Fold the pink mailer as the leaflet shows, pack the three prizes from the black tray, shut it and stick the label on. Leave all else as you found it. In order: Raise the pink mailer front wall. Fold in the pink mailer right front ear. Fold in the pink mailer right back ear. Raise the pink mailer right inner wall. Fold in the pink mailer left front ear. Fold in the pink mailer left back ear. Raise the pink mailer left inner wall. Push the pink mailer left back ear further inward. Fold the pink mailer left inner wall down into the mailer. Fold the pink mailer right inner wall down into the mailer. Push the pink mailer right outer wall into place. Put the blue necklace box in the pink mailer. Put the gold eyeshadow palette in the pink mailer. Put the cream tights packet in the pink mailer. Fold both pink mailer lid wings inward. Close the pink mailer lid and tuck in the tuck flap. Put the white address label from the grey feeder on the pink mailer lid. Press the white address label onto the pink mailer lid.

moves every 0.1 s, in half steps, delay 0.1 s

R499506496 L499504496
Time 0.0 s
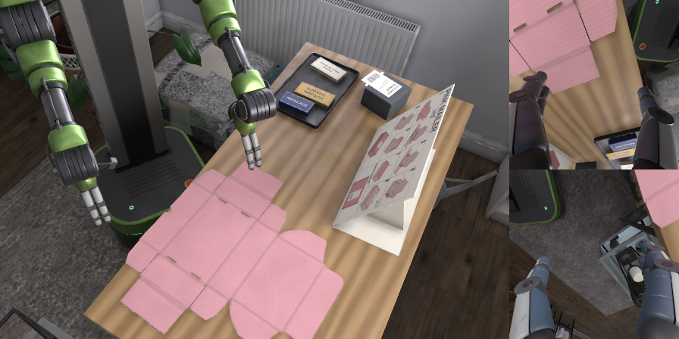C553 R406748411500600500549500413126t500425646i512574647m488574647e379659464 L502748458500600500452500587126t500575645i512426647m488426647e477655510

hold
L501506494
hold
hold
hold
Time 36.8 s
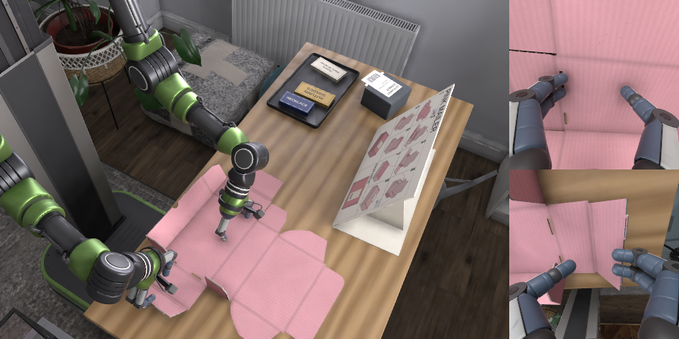C553 R454756357505600507446508416045t500467630i512530629m488530629e375699391 L498769406500600500445500417078t500548644i512455646m488451645e444695475

R486510472i500502501m500502501
R470546448i500503501
R462572433i500503501m500503501
R462582435
R476578459
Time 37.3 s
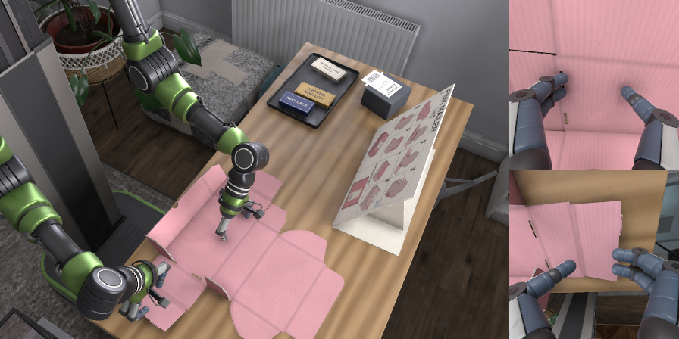C553 R449762349505600508446509417046t500467630i512531630m488531630e376699389 L498769406500600500445500417078t500548644i512455646m488452645e444695475

R494570487m500501500
R512546516
R525516535
R531466544
R533424548
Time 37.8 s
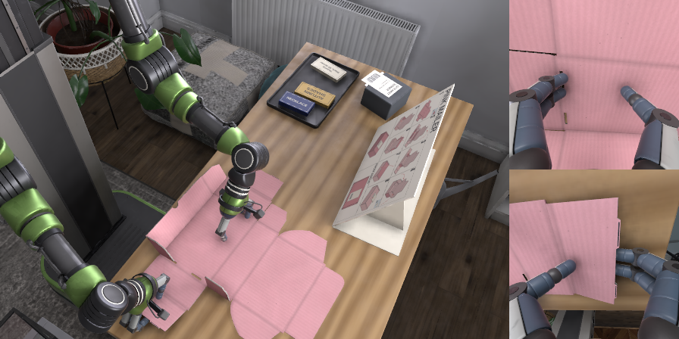C553 R449772349505600507446509416047t500467630i512532630m488532630e377698387 L498769406500600500445500417078t500548644i512455646m488451645e444695475

R538408553
R543412560
R549424574
R557434585
R564450596i500499500m500499500
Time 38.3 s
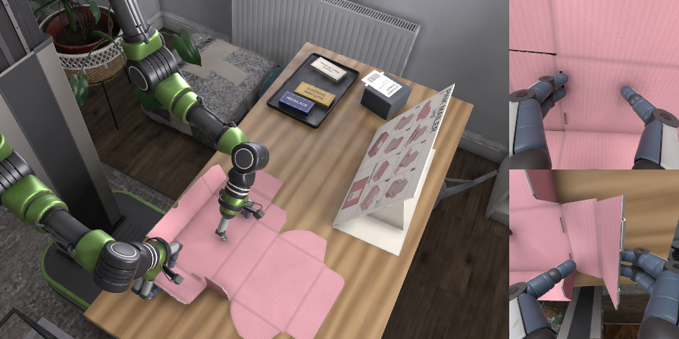C553 R459751364505600507446508417048t500467630i512533631m488533631e375699392 L498769406500600500445500417078t500548644i512455646m488451645e444695475

R564466592
R535486547i500498500m500498500
R499500492
R473508451
R463512439
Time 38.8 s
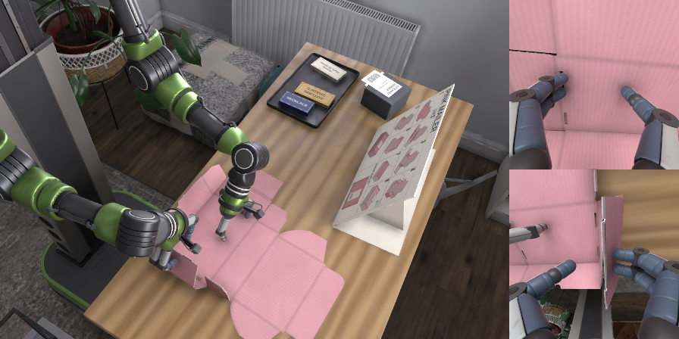C553 R464746372505600507446508417047t500467630i512532631m488532630e376699393 L498769406500600500444500417078t500548644i512455646m488452645e444695475

R462520435
R462530435
R462538433
R462536435m500501500
R466520444i500501500
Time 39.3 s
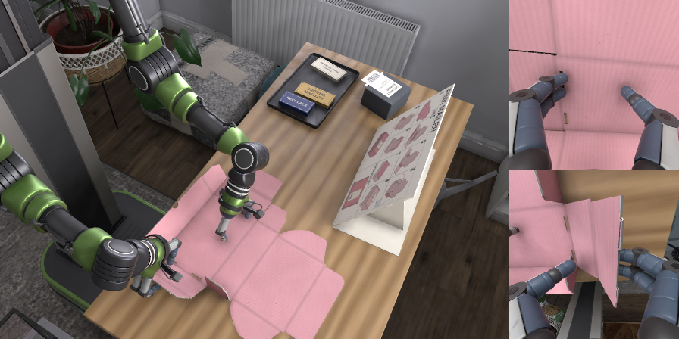C553 R456751359505600508446509417047t500467630i512531631m488531631e375699392 L498769406500600500444500417078t500548644i512455646m488451645e444695475

R476498457
R486472476
R499454490
R504462499
R504482501
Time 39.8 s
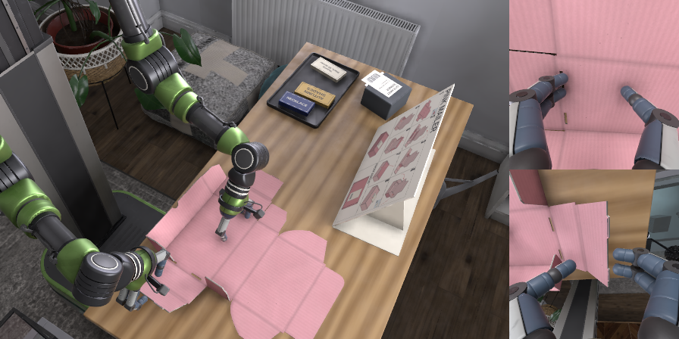C553 R451746352505600507446509417047t500467630i512532631m488532631e375699390 L498769406500600500444500417078t500548644i512455646m488451645e444695475

hold
hold
hold
R516496512t500491511i500508511m500508511 L499514504502500500500t500491501i500506500m500509501
R530490524498500500500t500484516i500511515m500511515 L499492504500500502500t500481499i500514499m500517500
R539490535496500501500 L497460507500494498500t500470496i500522497m500524499
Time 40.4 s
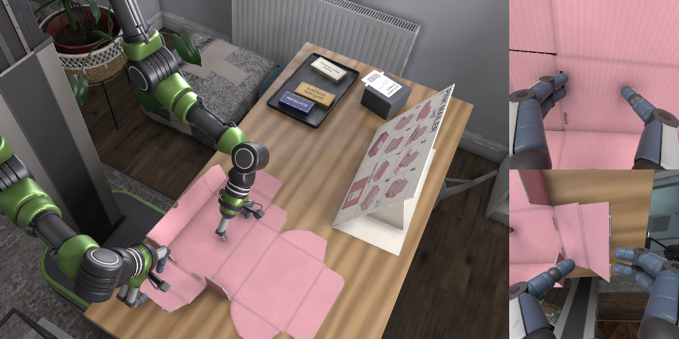C553 R453744353505600507446509417057t500463636i512537637m488537637e375699390 L498769406500600500445500417076t500547645i512456647m488452645e444695475

R540496541494500503500i500505506m500505506 L495428509497486492500t500472495i500523497m500523498
R541508549494500503500i500505503m500505503 L483424525496476488500t500483494i500515494m500515496
R542520551496500503500 L472442541496468488500t500521501i500485499m500486499
R532522536 L477472536497474492500t500517491i500489489m500490489
R517514518498500500500 L487490520t500509491i500497489m500498488
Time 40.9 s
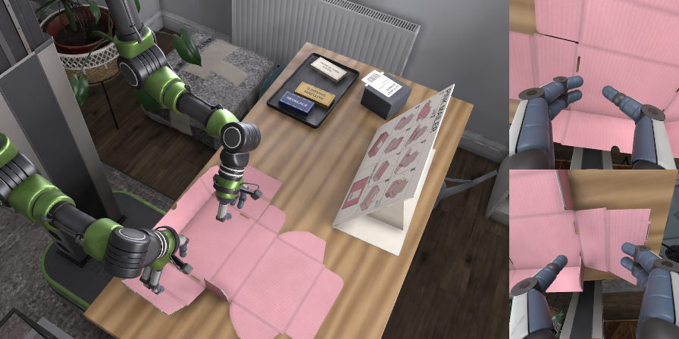C553 R462745362502600504446504416079t500451646i512547647m488547647e378699391 L495757411506600499458501409039t500527641i512472642m488471643e435698482

Lt500503490i500499490m500500489
Lt500500495i500499496m500499495
Li500497498
Li500499499
R498500502 L496500503t500500499
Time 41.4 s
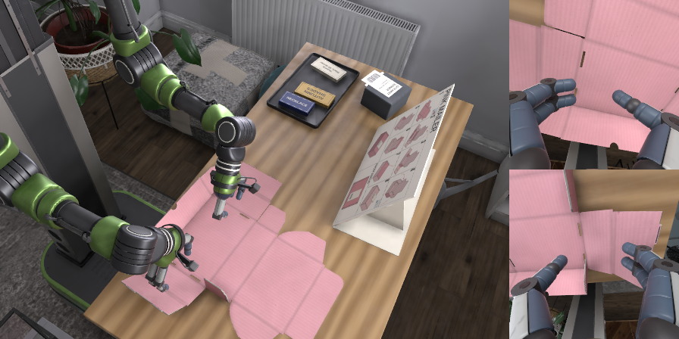C553 R464746363502600503445504416079t500451646i512548647m488548647e379698391 L495756412506600498461501408047t500533630i512469631m488469631e432699485

R510508515498500500500 L488498518500488500500
R527518530496500503500 L477496538500474500500
R539526545496500503500 L468496557500462498500
R544530552496500503500 L463494564500458498500
R556536563494500503500 L461496566500456500500
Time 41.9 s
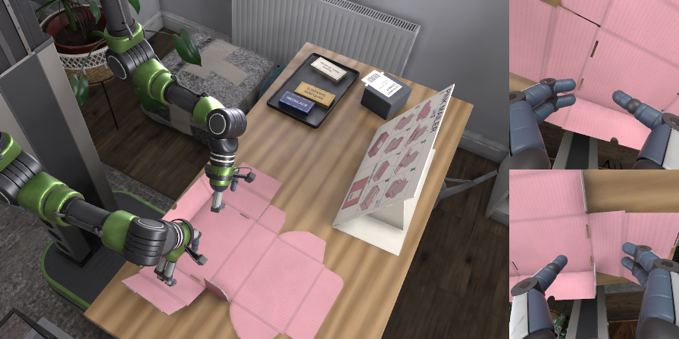C553 R469749369501600501445501416079t500451646i512548647m488548647e380698391 L491755419507600499476501403047t500533629i512469631m488468631e426699490

R569546571494500503500 L461498566500456502500
R559566560 L463502566499456504500
R535588535498502500500 L465504564499456504500
R510578513 L465504562497456507500
L465504562497456507500
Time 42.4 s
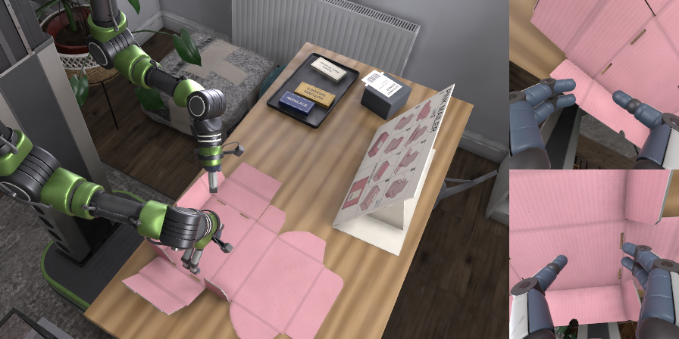C553 R480763380498600498445497417079t500451646i512548647m488548647e389696391 L483754433504600501510500401047t500533629i512469631m488468631e411698502

R496516499 L466518560499460506500
L468538555501468504500
L477540540500480502500
L487526522
hold
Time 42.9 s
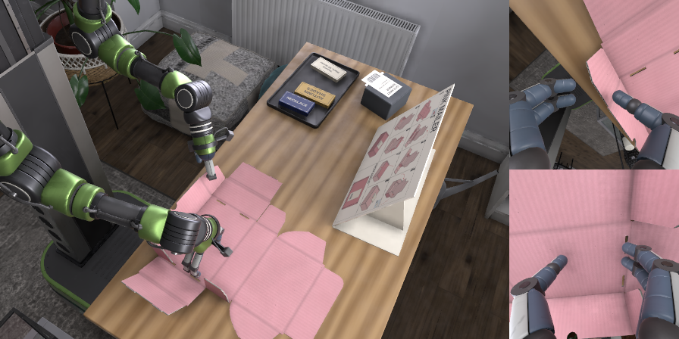C553 R480766380499600498445498417079t500451646i512548647m488548647e390696391 L476759445500600500535500406047t500533629i512469631m488468631e398695509

hold
hold
L498502500
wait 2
R496500501
R494498501
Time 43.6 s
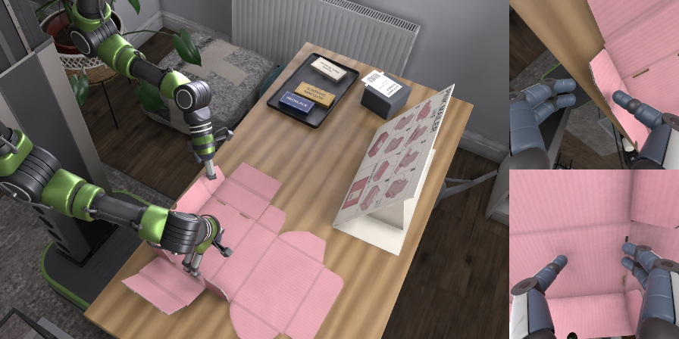C553 R480766380499600498445498417079t500451646i512548647m488548647e389696391 L476760445501600500535500406047t500533629i512469631m488468631e398695509

hold
hold
L498502500
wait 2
R500514498
R501530494500498500500
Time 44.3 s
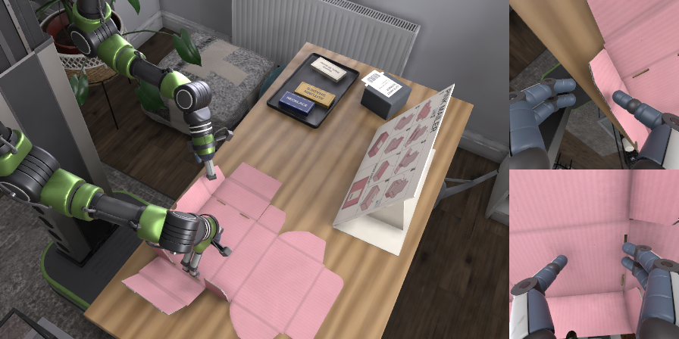C553 R479766380499600498445498417079t500451646i512548647m488548647e389696391 L476760445501600500535500406047t500533629i512469631m488468631e398695509

R499536494
R499532496
R498528498
R498530498498500500500
R498532498
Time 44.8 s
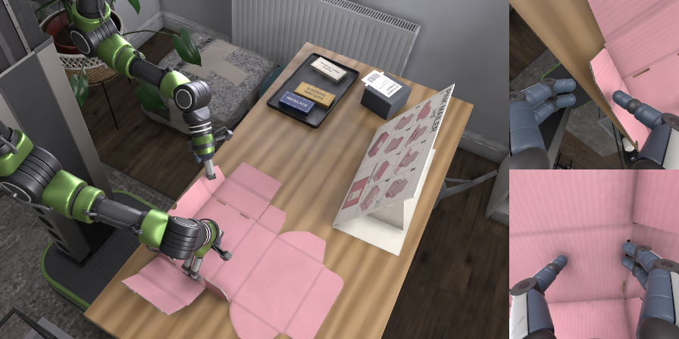C553 R480769379500600499446499416079t500452645i512548647m488548646e391696390 L476760445501600500535500406047t500533629i512469631m488468631e398695509

R498534498
Rt500499501m500499501
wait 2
R498536498m500498502 L497502492
Rt500498501 L494508489500498502500
Ri500499499 L506530483
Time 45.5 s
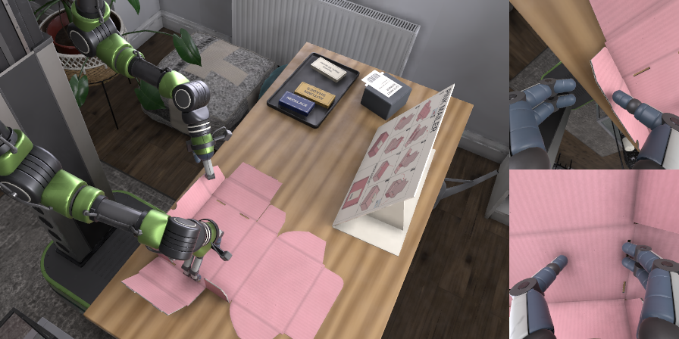C553 R480769379500600500446500416079t500452645i512548647m488549646e391696390 L475760445501600500535500406047t500533629i512469631m488468631e399695510

L523556478
Rm500497502 L536574472
L542574472500502500500
Rt500498502m500497503 L544544471500508500500
Ri500499501 L546510471500516500500
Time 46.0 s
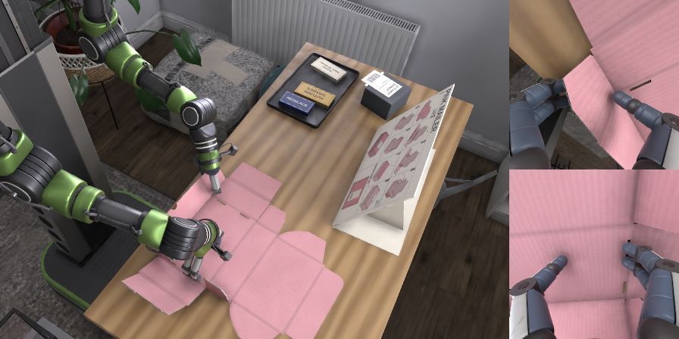C553 R480769379500600500446500416079t500452645i512548646m488549646e391696390 L480772440500600500535500406048t500533629i512469631m488468631e405697506

Rt500497502 L546486471500522500500
Rm500497502 L544480469500526500500
Rt500497501 L533480465500532500500
Ri500501500m500497502 L523482460500536500500
L512484458500540500500
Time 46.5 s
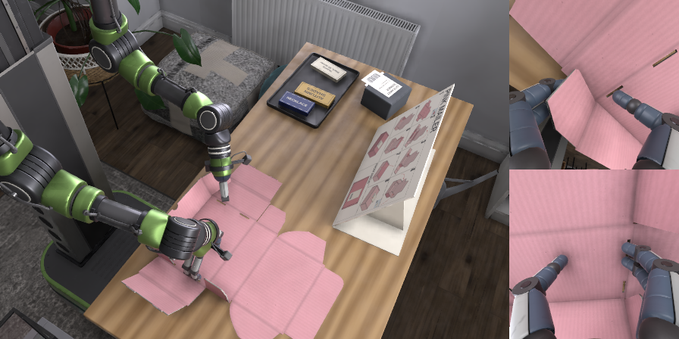C553 R480769379500600500446500416079t500452646i512547647m488548647e391696390 L488768434500600500517500401048t500533629i512468631m488468631e414699499

R498538498m500496501 L508486458500542500500
R498536498t500496500 L500488460500544500500
Rt500498500i500499500m500498501 L492492461500544502500
Rt500503500i500497500m500497500 L484494462500544502500
Rt500508500i500494500m500495500 L483494464500544502500
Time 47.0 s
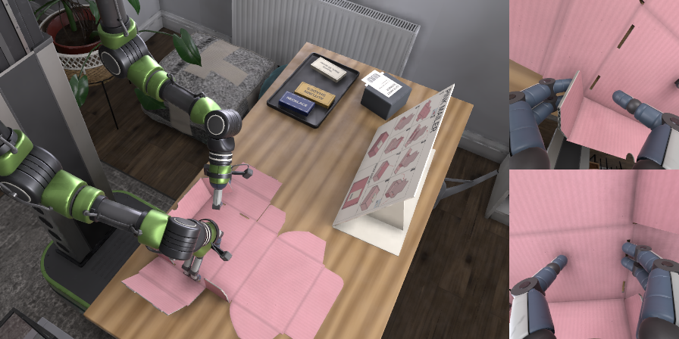C553 R480769379500600500446500416079t500451646i512548647m488548646e391696390 L488765425501600500484500401048t500533629i512468631m488467631e422699494

Rt500506500i500495500m500495500 L479496467500542502500
Rt500505500i500495500m500495501 L475498469500540502500m500502499
Rt500503501i500496500m500496501 L472502472500540500500m500503499
R498534498 L468504474500538500500
R498536498t500502501i500497500m500497501 L462506473500526502500
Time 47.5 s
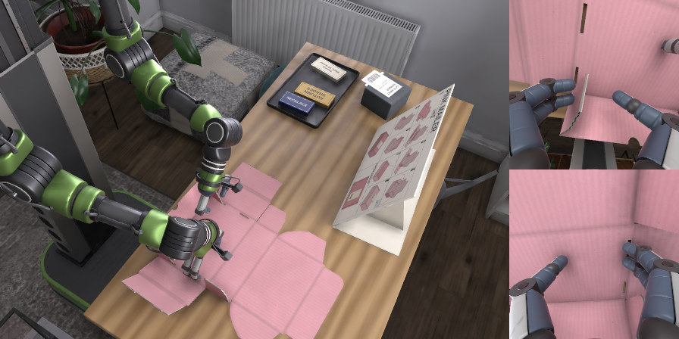C553 R480769379500600500446500416079t500452644i512548647m488549645e391696390 L482764419501600500453500412049t500533629i512468631m488467631e426699491

L455510470500514502500m500503499
Rt500501501 L452518475m500504499
L453522483
L468520490m500503499
Ri500498500 L489514496
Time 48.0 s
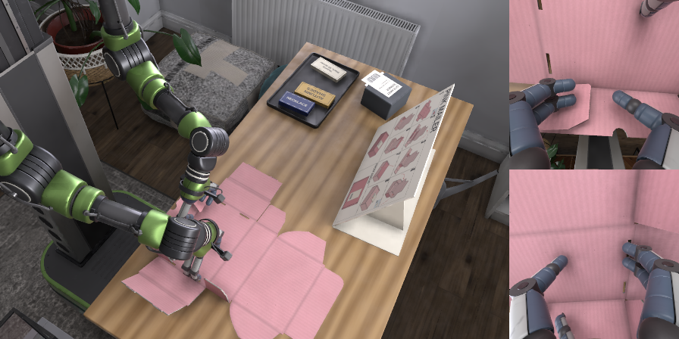C553 R480769379500600500446500416079t500452644i512548646m488549645e391696390 L471766414500600500445500416047t500533629i512468631m488469630e424699491

Rm500498502 L524512499m500501500
L553514502
L572518506m500499500
L576520509m500498501
L566520521
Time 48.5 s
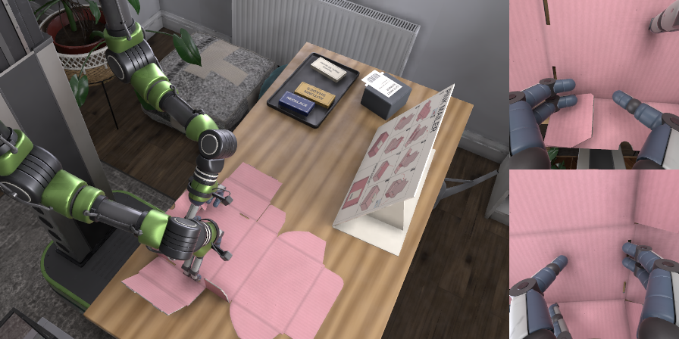C553 R480769379500600500446500416079t500452644i512548646m488549645e391696390 L479769415500600499445500416047t500533629i512468631m488470630e427699489

L554516535
L536508553m500499500
L527498561
L537492547
L556488524
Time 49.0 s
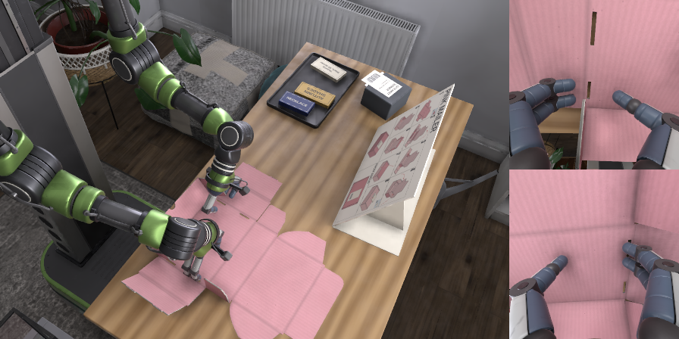C553 R480769379500600500446500416079t500452644i512548646m488549645e391696390 L488770425500600499445499416048t500533629i512468631m488469630e430699488

L580478494
L594472476500500498500
L595482472495500493500
L590500477486500486500
L585514484479500479500
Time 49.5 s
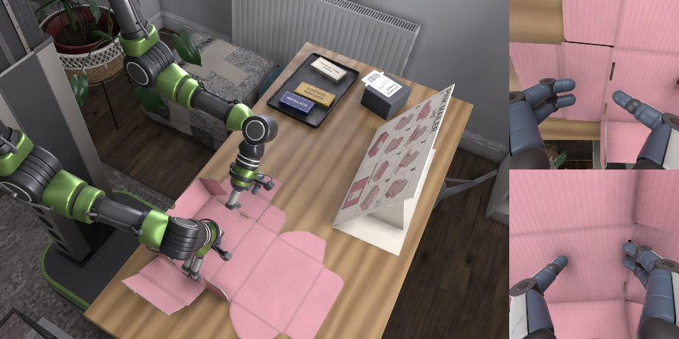C553 R480769379500600500446500416079t500452644i512548646m488549645e391696390 L506765423503600497445499416048t500533629i512468631m488468630e440697483

L583520484476500473500
L586522483476500471500
L585522484480500475500
L563516489487500482500
hold
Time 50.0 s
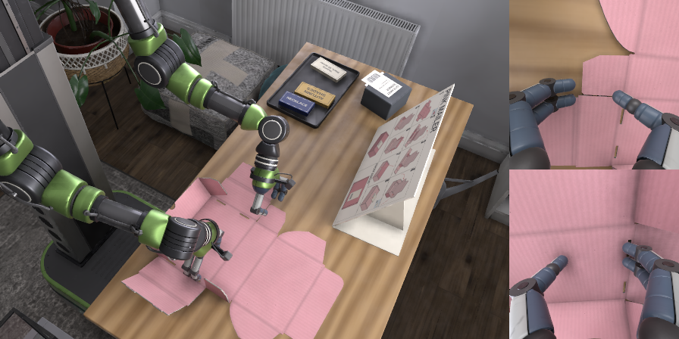C553 R480769380500600500446500416079t500452644i512548646m488549645e391696390 L525768419521596480444495417048t500533629i512468631m488468630e448695481

hold
hold
hold
hold
L504506497
L505508493
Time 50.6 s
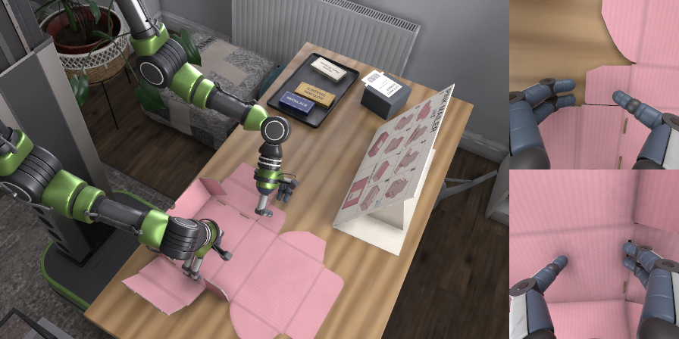C553 R480769380500600500446500416079t500452644i512548646m488549645e391696390 L527768419523595479444495417048t500533629i512468631m488468630e449695481

L505508493
hold
hold
hold
L503518495
L503530493
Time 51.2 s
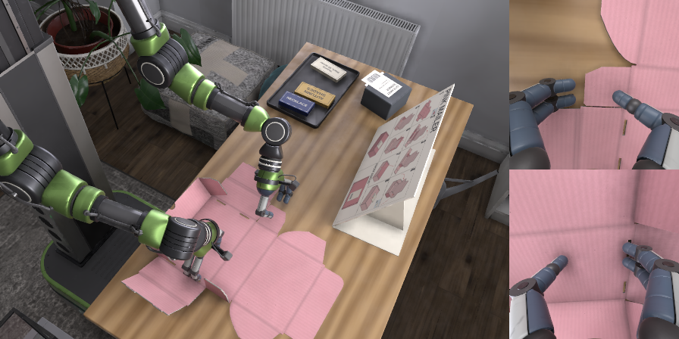C553 R480769380500600500446500416079t500452644i512548646m488549645e391696390 L527769418523595479444495417048t500533629i512468631m488468630e450694480

L498530488
L494518485
L491510481500502500500
L491506481
L491506479
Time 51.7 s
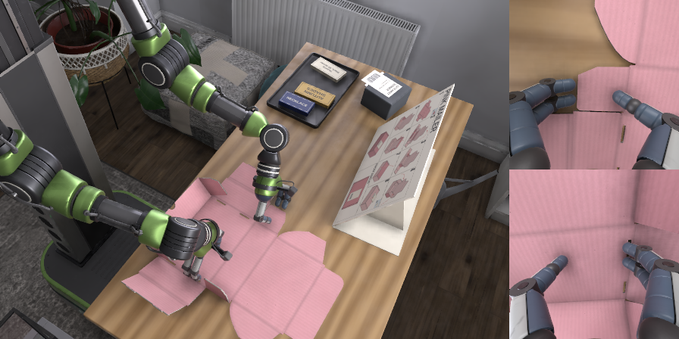C553 R480769380500600500446500416079t500452644i512548646m488549645e391696390 L526772416523595479444495417048t500533629i512468631m488468630e451694479

L491504479
L491502483
L496500486m500505500
L499496490m500508499
L499492492m500510499
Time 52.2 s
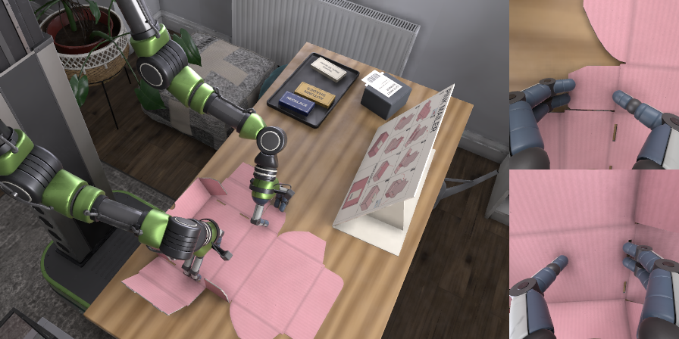C553 R480769380500600500446500416079t500453644i512549646m488550645e391696390 L524772413523595479444496417052t500533629i512468631m488461632e450694478

L499484492m500512498
L499476490m500514497
L496470486m500516497
L493468483m500517496
R495536497 L491468479m500518495
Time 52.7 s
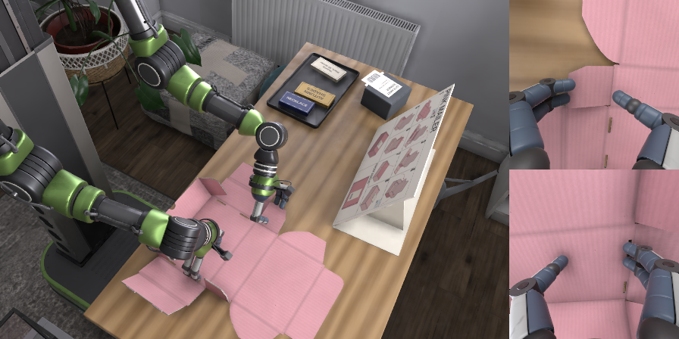C553 R480769380500600500446500416079t500453644i512549646m488550645e391696390 L524766413524595479444496417052t500533629i512468631m488461632e448695479

L491470479m500519495
L499476494m500519494
L512490514m500519495
L523532533
L530568540m500505499
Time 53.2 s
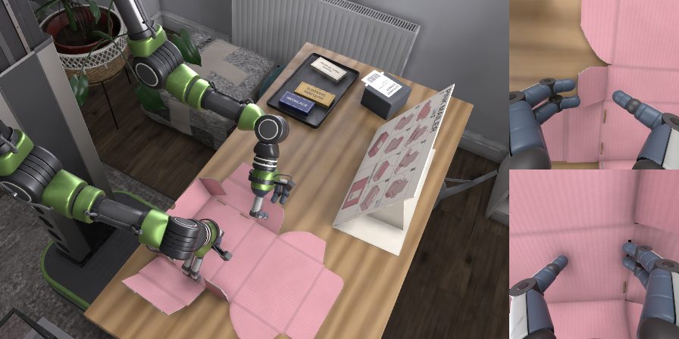C553 R480769379500600500446500416079t500452644i512548646m488549645e391696390 L524760413523595479443496418043t500533629i512468631m488478627e447695480

L522576527m500492503
L507558505m500488504
L489532479m500489503
L478512463
L477486455m500497501
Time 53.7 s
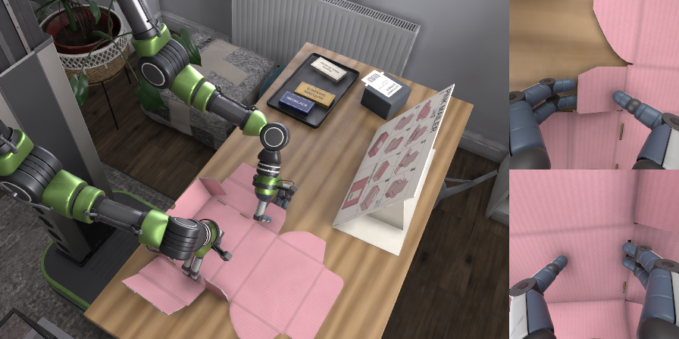C553 R480769379500600500446500416079t500452644i512548646m488549645e391696390 L526771415523595478444495418047t500533629i512468631m488470630e450694479

L479464453
L476450447
L467452442
L460468435i500502500
L457486429
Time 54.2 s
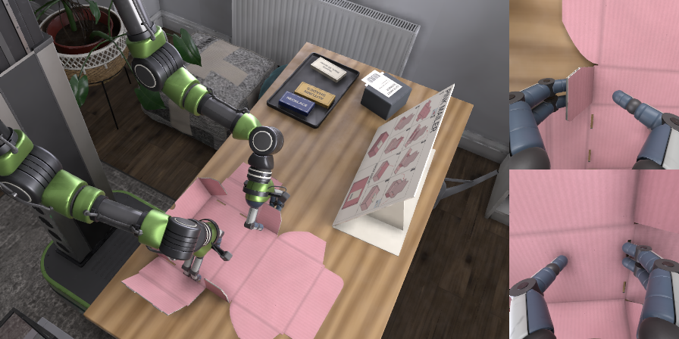C553 R480769379500600500446500416079t500452644i512548646m488549645e391696390 L519762404523595479444495417048t500533629i512467631m488468631e447695478

L457510427i500503499
L460530431i500502499
L465552442i500500499
L473562453i500499500m500502499
L486550472
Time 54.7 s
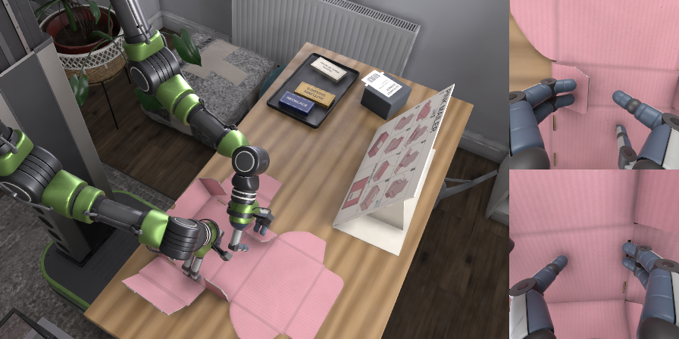C553 R480769379500600500446500416079t500452644i512548646m488549645e391696390 L510767390523595479444496417048t500533629i512469630m488467631e445694473

L496524488m500502499
L509486509
L518460526m500502501
L530446542
L536454553
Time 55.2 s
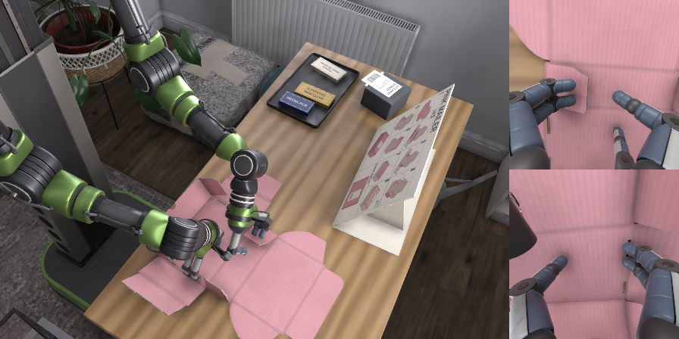C553 R480769379500600500446500416079t500452644i512548646m488549645e391696390 L510765390523595479444495418047t500533629i512469630m488469630e446694472

L541472559
L539486561m500499500
L528478567
L513466577502500502500
L502470597505500503500
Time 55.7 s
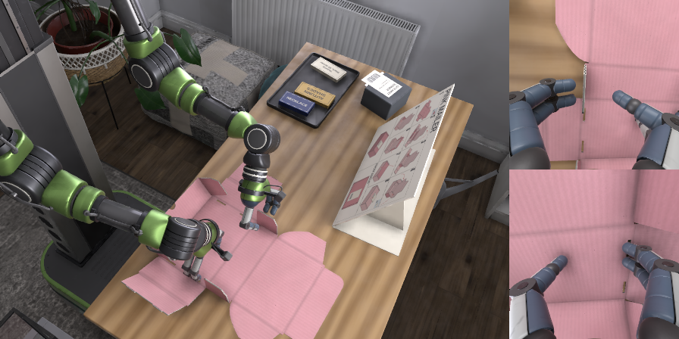C553 R480769379500600500446500416079t500452644i512548646m488549645e391696390 L517758404523595478444495418047t500533629i512469630m488469630e445695478

L496486614509498507500
L496500624509498509500
L496506626512496510500
L496506628510496513500
L498510624510496515500
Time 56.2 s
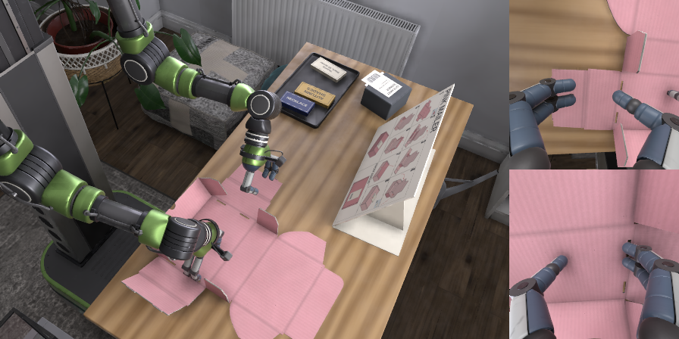C553 R480769379500600500446500416079t500452644i512548646m488549645e391696390 L516754431519597484445496417047t500533629i512469630m488468630e437698487

L499530605511498523500
L501554579513500531500
L505578546511504531500
L505588520510504525500
L505568503506504515500
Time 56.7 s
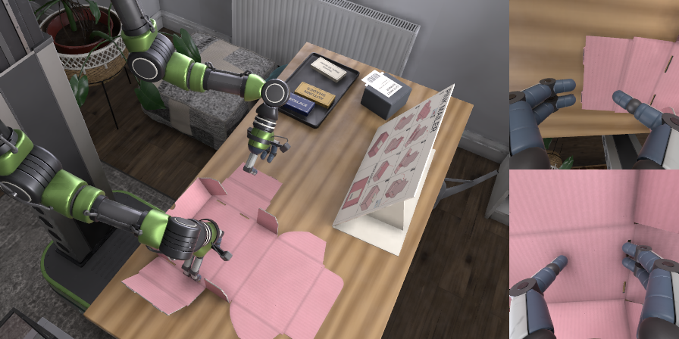C553 R480769379500600500446500416079t500452644i512548646m488549645e391696390 L515766450499600491446492416047t500533629i512469630m488468630e444697489

hold
L502512498
hold
hold
L502518498
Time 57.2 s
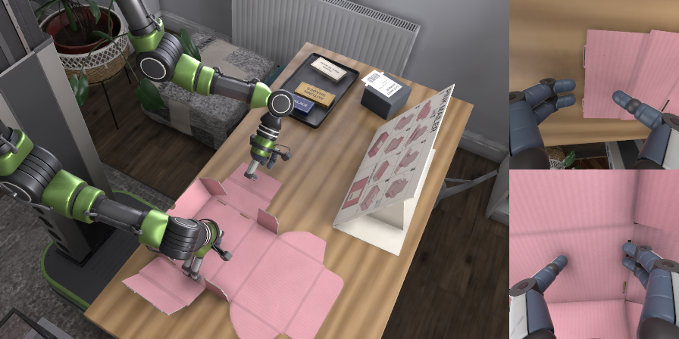C553 R480769379500600500446500416079t500452644i512548646m488549645e391696390 L515770451496600493445491417047t500533629i512469630m488468630e446696488

L501530496
L497530490
L494518485
L491508481
L491504479
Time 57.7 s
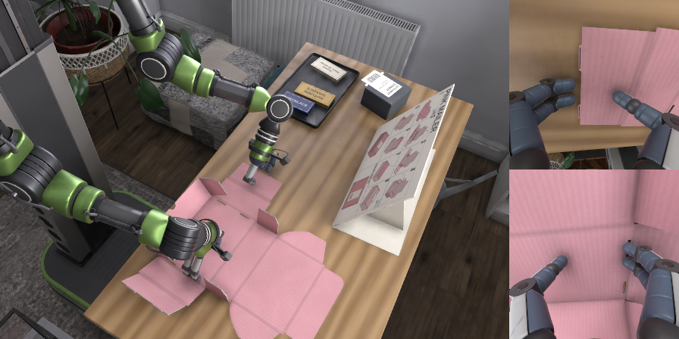C553 R480769379500600500446500416079t500452644i512548646m488549645e391696390 L514773449496600493445491417047t500533629i512469630m488468630e447696488

L491504481
L494504485
L496502488
L497500490
L497496492i500504500m500504500
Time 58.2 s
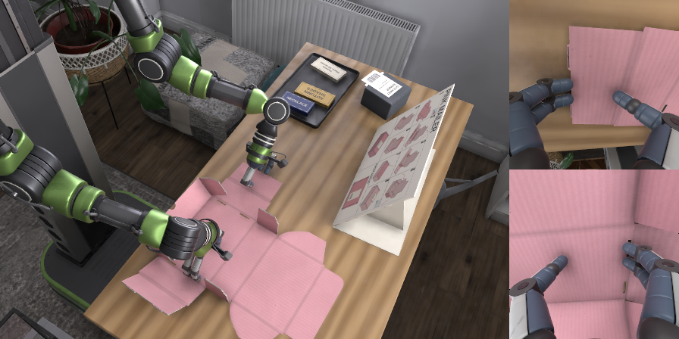C553 R480769379500600500446500416079t500452644i512548646m488549645e391696390 L513773447496600493445492417051t500533629i512465631m488465631e445696487

L497490494m500505500
L497482492i500506499m500506499
L497474490i500507499m500507499
L494468487i500508498m500508498
L491464483
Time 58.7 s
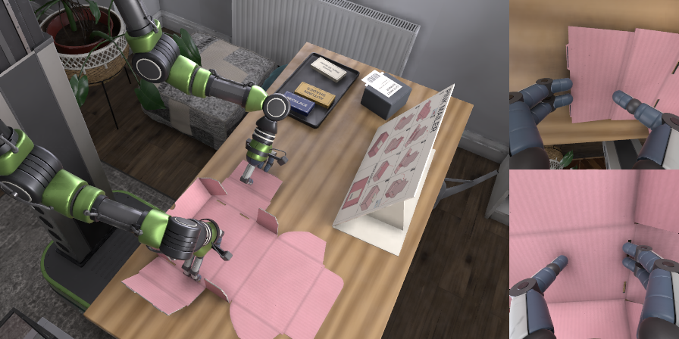C553 R480769379500600500446500416079t500453644i512548646m488549645e391696390 L512768446496600493445492417051t500533629i512465632m488464632e444697487

L489464477i500509498m500509498
L484464474i500509498m500509498
L481468468i500509498m500509498
L478472463
L476478459i500507498
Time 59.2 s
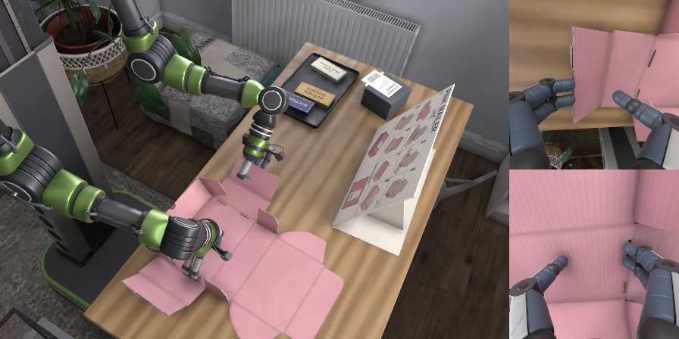C553 R480769379500600500446500416079t500453644i512548646m488549645e391696390 L510759442496600493445492417047t500533629i512469630m488469630e441697487

L476482461
L486482476
L501482496i500498501m500499501
L520510525i500495502m500495501
L536546549i500494502
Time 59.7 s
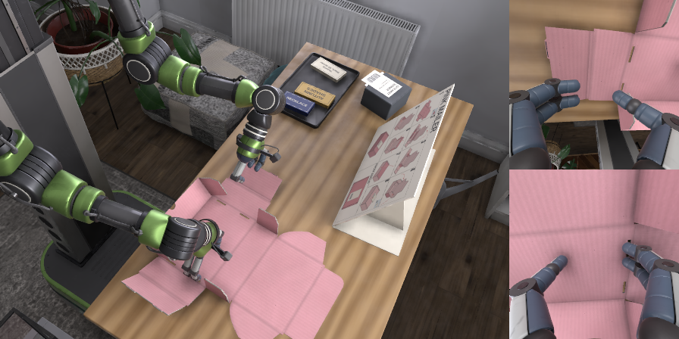C553 R480769379500600500446500416079t500452644i512548646m488549645e391696390 L507754438496600493445492417043t500533629i512473629m488473630e439698487

L543574562m500496501
L545582562
L530578538
L509568509
L491546479
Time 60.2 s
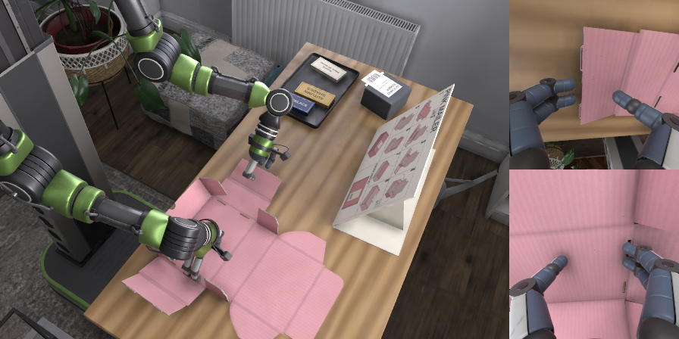C553 R480769379500600500446500416079t500452644i512548646m488549645e391696390 L514770449495600492445491417047t500533629i512468631m488469631e446696488

L478516463
L473466453
L470424450
L468406444
L460412437
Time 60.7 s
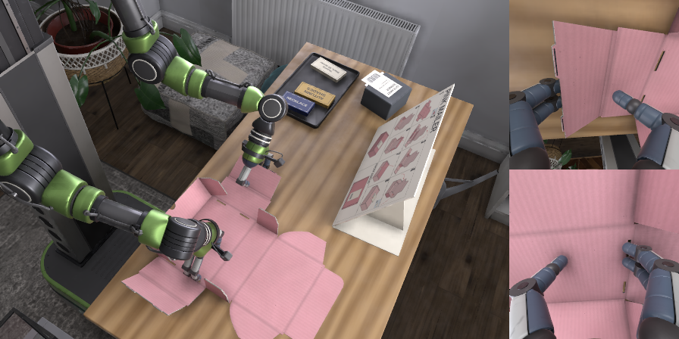C553 R480769379500600500446500416079t500452644i512548646m488549645e391696390 L509764441496600493445492417048t500533629i512468631m488468631e442697487

L453424424
L447436415
L439450404m500501499
L442466405i500501499
L468486450
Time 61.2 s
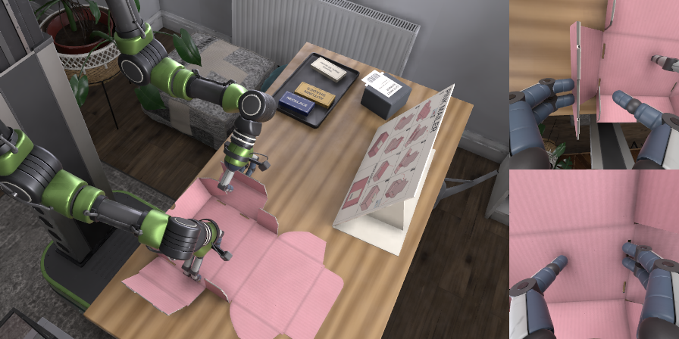C553 R480769379500600500446500416079t500452644i512548646m488549645e391696390 L497747424496600493445492417048t500533629i512467631m488468631e436698486

L507500503i500501499
L533508544i500501500
L543512558i500501500
L543520562
L545530562
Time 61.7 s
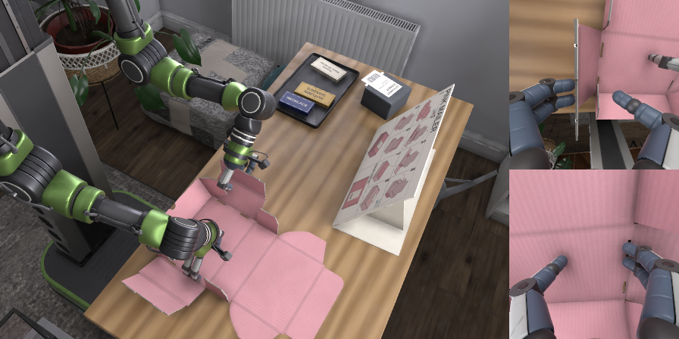C553 R480769379500600500446500416079t500452644i512548646m488549645e391696390 L499747427496600492445491417048t500533629i512468630m488468630e436698486

L545536562
L545536560
L538520551
L530500540i500500501
L517472522
